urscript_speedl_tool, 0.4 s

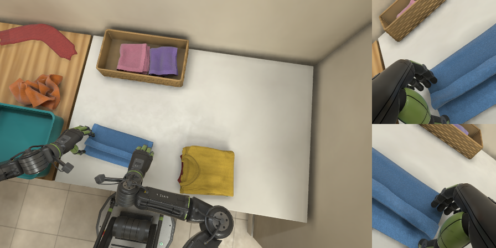R -194 860 14, -10 99 0, 23 2 97, 60, tips 15 9 124, 21 84 125, 4 84 125, -12 85 122, -28 87 110. L -418 858 83, 10 99 -7, -36 -3 -93, 60, tips 15 -9 124, 21 -84 126, 4 -84 125, -13 -85 122, -27 -87 109. Base. Camera 897, 0 98 19, 100 0 0

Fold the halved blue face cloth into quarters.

speedl(in_tool([0.003, -0.006, 0.001, 0.33, -0.02, 0.06]), a=5) # right
rq_move(95) # right
set_thumb([0.000, 0.000, 0.000]) # right
set_index([0.000, 0.000, 0.000]) # right
set_middle([0.000, 0.000, 0.000]) # right
set_ring([0.000, 0.000, 0.000]) # right
set_little([0.000, 0.000, 0.000]) # right
speedl(in_tool([0.002, 0.004, 0.004, -0.33, -0.06, -0.06]), a=5) # left
rq_move(94) # left
set_thumb([0.000, 0.000, 0.000]) # left
set_index([0.000, 0.000, 0.000]) # left
set_middle([0.000, 0.000, 0.000]) # left
set_ring([0.000, 0.000, 0.000]) # left
set_little([0.000, 0.000, 0.000]) # left
set_base([0.000, 0.000, 0.000])
